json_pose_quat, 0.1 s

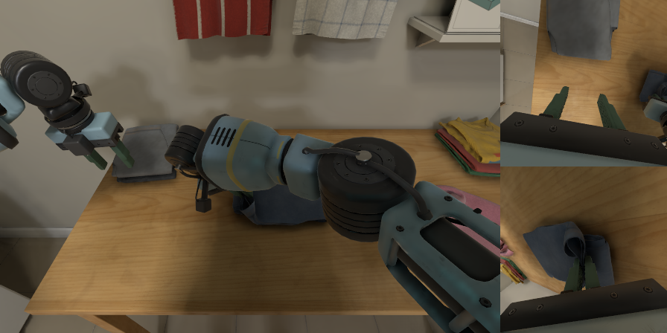R 567 10 49, 15 -51 -84, 6 86 -51, 7. L 572 300 156, 14 -11 -98, -1 -99 11, 55. Base. Head 0 45. Camera 193 0 520, 71 0 -71, 0 -100 0
{"right": {"position": [0.567, 0.010, 0.049], "rotation": [0.082, 0.007, 0.960, -0.267], "gripper": 0.007}, "left": {"position": [0.572, 0.300, 0.156], "rotation": [0.057, 0.996, -0.001, 0.070], "gripper": 0.055}, "base": [0.000, 0.000, 0.000], "head": [-0.001, 0.784]}

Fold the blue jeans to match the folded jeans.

{"right": {"position": [0.566, 0.011, 0.045], "rotation": [0.082, 0.007, 0.958, -0.274], "gripper": 0.005}}
